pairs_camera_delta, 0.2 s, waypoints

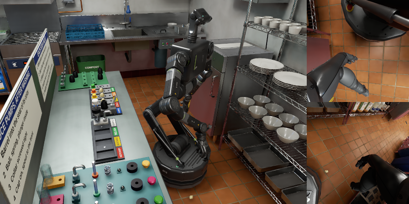R 332 370 1591, -26 73 64, 60 64 -49, 52, tips 15 13 124, 23 80 126, 7 81 126, -10 40 66, -21 39 60. L 267 105 2382, -60 36 71, -53 -84 -2, 96, tips 15 12 123, 21 -106 124, 4 -106 125, -13 -107 122, -28 -104 102. Base. Camera 1705, 2 -87 -50

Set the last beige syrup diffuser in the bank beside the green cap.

R: position x=-34 y=+62 z=+78 rotation rx=+1.4 ry=+1.0 rz=+3.5 thumb thumb_x=+0 thumb_y=+1 thumb_z=+0 index index_x=+0 index_y=+0 index_z=+0 ring ring_x=+0 ring_y=+0 ring_z=+0 little little_x=+1 little_y=+0 little_z=+0 | L: position x=+0 y=+0 z=+0 | base forward=+0 left=+0 turn_left=+0.0
